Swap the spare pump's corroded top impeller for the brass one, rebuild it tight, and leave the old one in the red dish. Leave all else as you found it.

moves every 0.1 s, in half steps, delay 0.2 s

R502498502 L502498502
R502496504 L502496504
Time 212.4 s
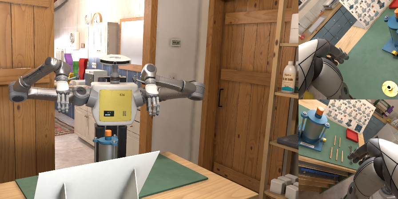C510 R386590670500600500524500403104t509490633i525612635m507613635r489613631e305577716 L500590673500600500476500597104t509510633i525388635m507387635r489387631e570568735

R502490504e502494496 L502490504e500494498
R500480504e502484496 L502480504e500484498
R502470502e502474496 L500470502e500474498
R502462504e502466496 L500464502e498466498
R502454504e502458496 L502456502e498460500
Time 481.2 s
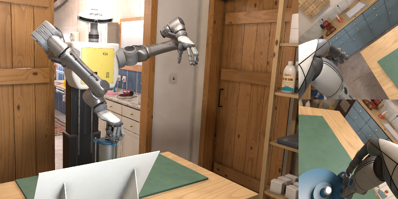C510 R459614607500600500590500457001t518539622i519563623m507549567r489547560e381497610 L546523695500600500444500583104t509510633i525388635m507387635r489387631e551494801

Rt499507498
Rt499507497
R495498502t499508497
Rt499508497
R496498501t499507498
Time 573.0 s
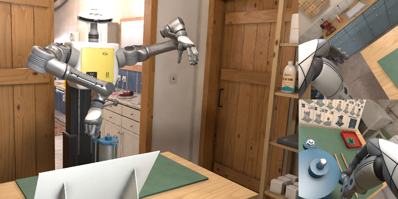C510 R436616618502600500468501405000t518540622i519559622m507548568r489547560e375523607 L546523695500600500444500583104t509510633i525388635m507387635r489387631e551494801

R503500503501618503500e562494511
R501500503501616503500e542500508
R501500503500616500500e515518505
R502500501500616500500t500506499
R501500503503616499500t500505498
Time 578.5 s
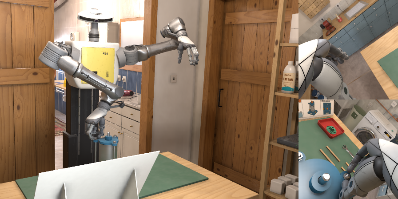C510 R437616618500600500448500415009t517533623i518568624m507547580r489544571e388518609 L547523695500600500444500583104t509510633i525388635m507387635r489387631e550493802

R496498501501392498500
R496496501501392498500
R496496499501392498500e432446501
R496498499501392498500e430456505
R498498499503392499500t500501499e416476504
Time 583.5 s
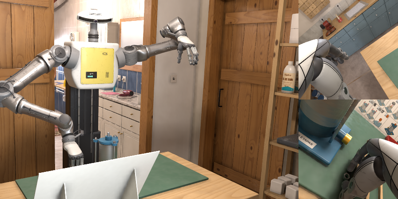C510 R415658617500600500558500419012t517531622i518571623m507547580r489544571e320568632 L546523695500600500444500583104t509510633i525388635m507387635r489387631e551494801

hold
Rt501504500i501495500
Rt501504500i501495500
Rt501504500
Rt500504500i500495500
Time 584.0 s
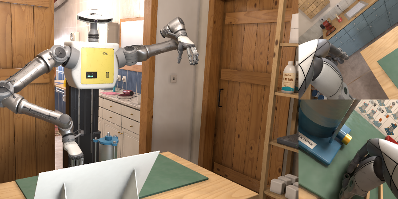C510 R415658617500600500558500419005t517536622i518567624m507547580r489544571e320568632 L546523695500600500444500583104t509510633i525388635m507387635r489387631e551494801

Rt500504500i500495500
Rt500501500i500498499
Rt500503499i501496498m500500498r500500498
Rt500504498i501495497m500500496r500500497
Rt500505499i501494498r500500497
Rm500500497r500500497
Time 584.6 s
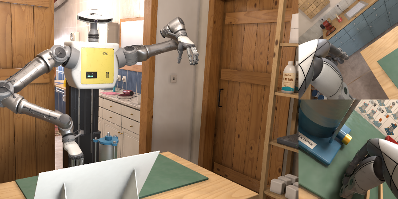C510 R415658617500600500558500419000t518539622i519564624m507547579r489544570e320568632 L546523695500600500444500583104t509510633i525388635m507387635r489387631e551494801

R497498501t500504499m500500497r500500497
Rm500500497r500500497
Rt500504498m500500497r500500497
Rt500504498m500500497r500501497
R499494502
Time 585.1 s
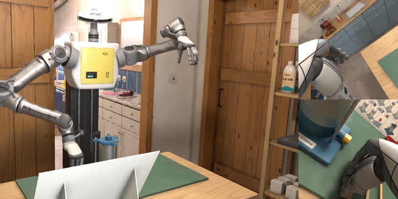C510 R415657617500600500558500419000t518539622i519563624m507547574r489544566e320568632 L546523695500600500444500583104t509510633i525388635m507387635r489387631e551494801

R499488502t500505499i501496498m500501497r500501498
R500482500
R497480501
R496478501500502500500
R494474498500508500500
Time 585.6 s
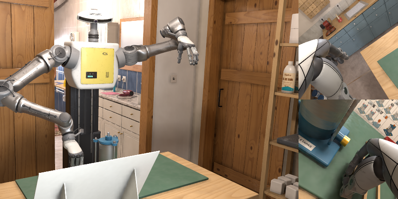C510 R415655617500600500558500419000t518539623i519562623m507548569r489545562e320567631 L546523695500600500444500583104t509510633i525388635m507387635r489387631e551494801

R480470491500532500500
R461468484500564500500
R446470479500586500500
R439476474499596502500
R438488472499598502500
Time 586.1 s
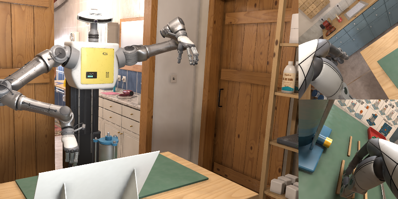C510 R409648614501600500530500405000t518539623i519562623m507548569r489545562e318566633 L546523694500600500444500583104t509510633i525388635m507387635r489387631e551494801

R440502472499596502500e530526500
R446508479499582502500e534504482
R457508483499564504500e533490473
R474506489499540504500e524492479
R489502496499518502500e515496488
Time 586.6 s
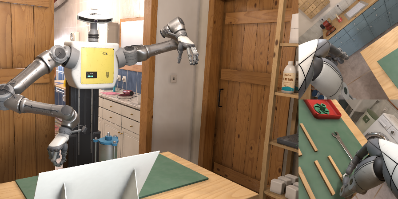C510 R394647607501600500453500412000t518539623i519562623m507548569r489545562e321572634 L546523694500600500444500583104t509510633i525388635m507387635r489387631e551494801

hold
hold
R498514499e511498493
R497530497502500501500e515494488
R498530499e515494488
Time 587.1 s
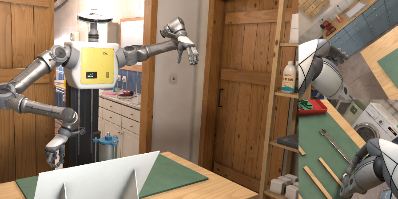C510 R392648607500600500442500418000t518539623i519562623m507548569r489545562e324571632 L546523695500600500444500583104t509510633i525388635m507387635r489387631e551494801

R497520501e512494489
R497514501e510494491
R497512501e509496493
R499506502t501505497i500497499r500501499e508498494
hold
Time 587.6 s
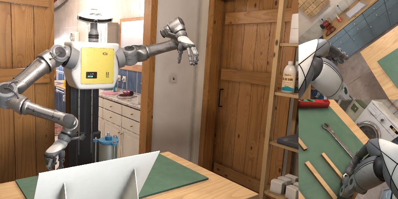C510 R392654606500600500442500418000t518539623i519562623m507548569r489545562e327569629 L546523694500600500444500583104t509510633i525388635m507387635r489387631e551494801

hold
hold
R499500502
R499502502
hold
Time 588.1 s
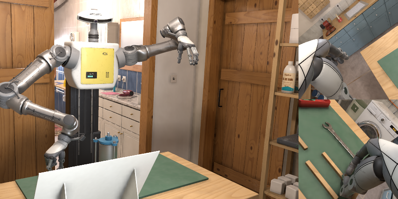C510 R392655606500600500442500418000t518540621i519563624m507548569r489546561e328569628 L546523695500600500444500583104t509510633i525388635m507387635r489387631e551494801

hold
R499498502
hold
hold
R497500501
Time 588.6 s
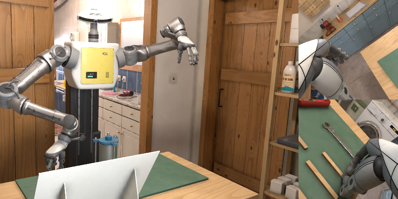C510 R392655606500600500442500418000t518541621i519563624m507548569r489546561e328569628 L546523695500600500444500583104t509510633i525388635m507387635r489387631e551494801

Rt500502500i500498499
Rt500501500i500499500
Rt500499500i500501500
hold
Rt500498500i500502500
Rt500498500i500502500
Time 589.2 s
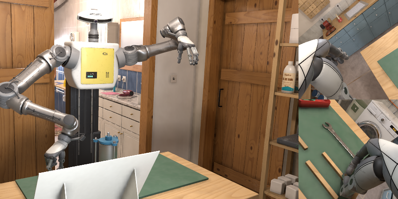C510 R392655606500600500442500418000t518540621i519563624m507548569r489546561e328569628 L546523695500600500444500583104t509510633i525388635m507387635r489387631e551494801

Rt499495500i499505500m500500501
Rt499494501i499505500m500499505r500498505
Rm500500506r500498507
Rt499497501m500500507r500498507
Rm500500506r500499505
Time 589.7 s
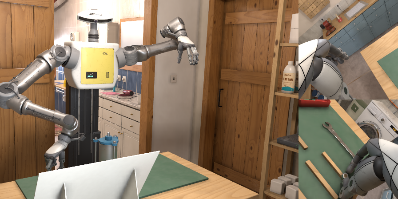C510 R392655606500600500442500418006t517536621i518568624m507548571r489545562e328569628 L546523695500600500444500583104t509510633i525388635m507387635r489387631e551494801

Rt500499500m500499504
Rt500499500r500500502
Rm500500501
hold
R500502500500494500500t500501500i500499500
R500510500500480500500t500504499i501496498m500500499r500500499
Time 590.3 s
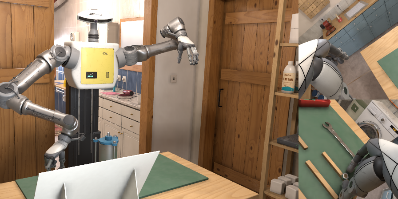C510 R392655606500600500442500418010t517532622i518570624m507547579r490543571e328569628 L546523695500600500444500583104t509510633i525388635m507387635r489387631e551494801

R500512500498474499500t500501500i500499500m499500501r500500501
R499508502
Ri500501501r500500501
hold
hold
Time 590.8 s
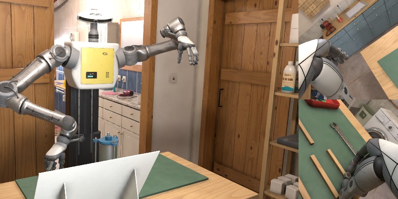C510 R392657606500600500453500412008t517534622i518568624m507547580r489543571e326568628 L546523695500600500444500583104t509510633i525388635m507387635r489387631e551494801

R498496499
hold
R500496500
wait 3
Rt501503500i500496500
R497498501t501504500i500495500
Rt501504500i500495500
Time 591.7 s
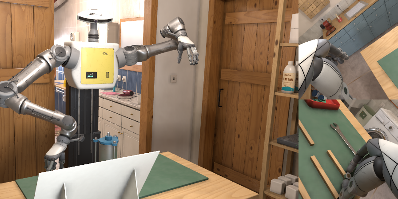C510 R392657606500600500453500412008t517533622i519569624m506547580r489543572e326567628 L546523695500600500444500583104t509510633i525388635m507387635r489387631e551494801

R497500501t501504500i501495500
Rt500501500i500494500
Ri500498499
Rt500504499i500496498m500500499r500500498
Rt501505498i501497497m500500496r500500497
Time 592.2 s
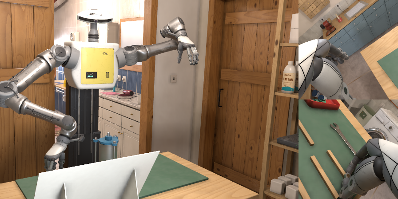C510 R392657606500600500453500412002t517537622i519563625m506547580r489543572e326567628 L546523695500600500444500583104t509510633i525388635m507387635r489387631e551494801

R497498501t500504499r500500497
R497494501t500505499i500497499m500500497r500500497
R499480502500496500500m500500497r500500497
R504460501500490500500m500500497r500500497
R511438504500476500500
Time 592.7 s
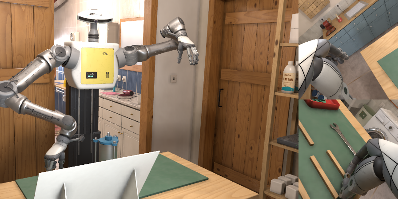C510 R392656606500600500453500412002t517537622i519563624m506547576r490544568e326567628 L546523695500600500444500583104t509510633i525388635m507387635r489387631e551494801

R523418508500460500500i501496498m500500498r500501498
R528404510500448500500
R532396511501442498500t500505498i501495497m500501498
R533394509503440499500i501494497m500501498r500501498
R533394509502440501500t501506498m500501497
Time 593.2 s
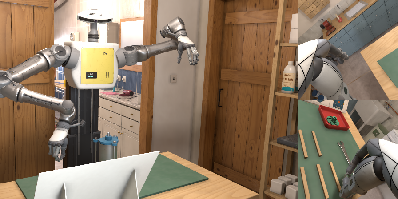C510 R397637607500600499483499401001t518538622i519563624m507547573r489544564e322555624 L546523694500600500444500583104t509510633i525388635m507387635r489387631e551494801

R535394510500438500500t501507498i501493498r500501497
R538396511501438498500t500508497i501493497m500500498
R552406516503440499500t500508498m500500498r499501498
R571424521503440499500t500507497
R589446525503440499500t500507498
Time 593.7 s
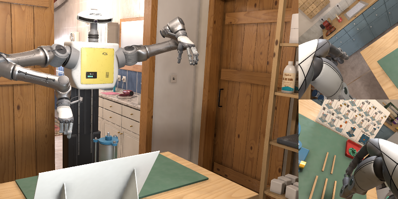C510 R406613609499600499532499405001t518538622i519563624m507548569r489546561e316532622 L546523694500600500444500583104t509510633i525388635m507387635r489387631e551494801

R601472527503440499500
R599494527501442498500
R589512525501446496500
R564526518501454496500
R530536511501466498500
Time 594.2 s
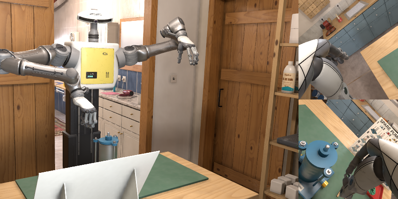C510 R430601616499600499579500439001t518538622i519563624m507548568r488546560e326528616 L546523694500600500444500583104t509510633i525388635m507387635r489387631e551494801

R507530505501480498500
R499516502
R499504502501498498500t500506498i501494497
Rt500504499i501496499
Rt500503499i501497499m500500502r500500501
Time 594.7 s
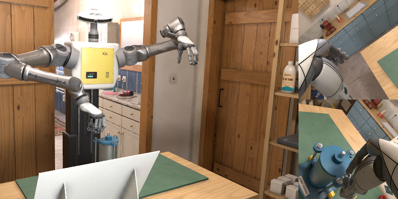C510 R436608618500600500590500457001t518538622i519563624m507548568r488546560e331532614 L546523695500600500444500583104t509510633i525388635m507387635r489387631e551494801

R499506502t500503499m500500503r501499502
R497520501t500503499r501499503
R495526502t500503499i500496498m500499502
R495522502
R497514501
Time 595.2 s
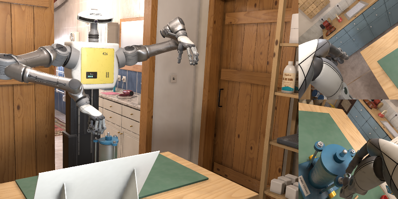C510 R437611618500600500590500457001t518538622i519563624m507548570r489545563e331533614 L546523695500600500444500583104t509510633i525388635m507387635r489387631e551494801

R499508502
R499504502
hold
R497500501
hold
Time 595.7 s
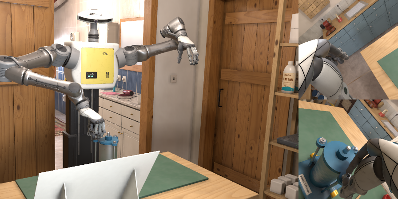C510 R436614618500600500590500457001t518538622i519563624m507547571r489545563e332536614 L546523695500600500444500583104t509510633i525388635m507387635r489387631e551494801

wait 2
R497500501
R497502501
R497504501
R499504502
R499504502500504500500
R499502502500510500500
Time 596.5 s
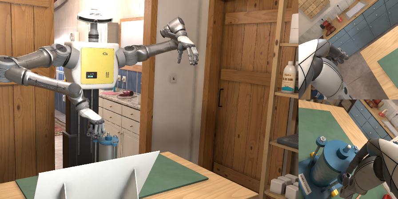C510 R436615617500600500590500457001t518538622i519563624m507547571r489545563e332536614 L546523695500600500444500583104t509510633i525388635m507387635r489387631e551494801

R497502501500524500500
R497500503500542500500
R499500504500574500500t500504499m500500501
R499500504500600500500t500505498i501496498
R499500504497614501500t500506498i501495498m500501499r500500499
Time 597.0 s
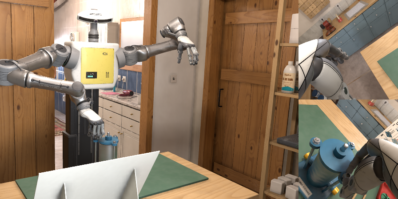C510 R436615618500600501578500437001t518538622i519563624m507547571r489545563e333540615 L546523695500600500444500583104t509510633i525388635m507387635r489387631e551494801

R501500504499618502500t500507498i501494498m500501498r500501498e611568497
R501500504499618504500t500507498m500501497e630526487
R501500504499616504500t500508498i501493497r499501498e636486480
R502500505498616506500t500508497m500500498e631470483
R503498503499616504500t500508497e619454487
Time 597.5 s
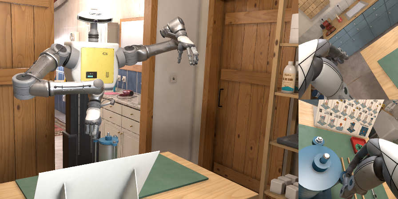C510 R436615618502600501487502401001t518538622i519563624m507548569r489546562e354555614 L546523695500600500444500583104t509510633i525388635m507387635r489387631e551494801

R501498503499616504500t500507497e603450492
R501498503501618504500t500507498e580456496
R502498501503618503500e560460498
R502498501502616501500e539458497
R500498500502616501500e527454495
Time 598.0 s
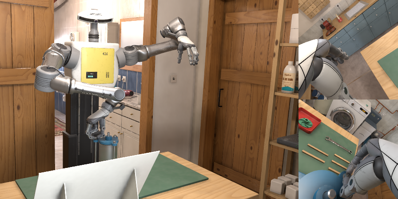C510 R437616619500600500408500461000t518539621i519563623m507548568r488547561e380545611 L546523695500600500444500583104t509510633i525388635m507387635r489387631e551494801

R501498498502618501500e506458494
R501498496501618498500e481486493
R501498498501618498500t500507498
R499498497501618496500t500506498
R499498497501616496500t500506498
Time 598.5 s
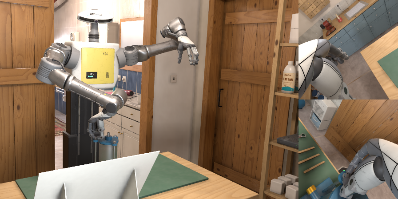C510 R437615618499600499420500560000t518539622i519564624m507548568r488547561e384535609 L547523695500600500444500583104t509510633i525388635m507387635r489387631e551494801

R499498497501616496500t500506498
R497498497501618498500t500507498
R497498497501618496500t500507498
R497498497501618496500t500507498
R496498499501618496500t500507497
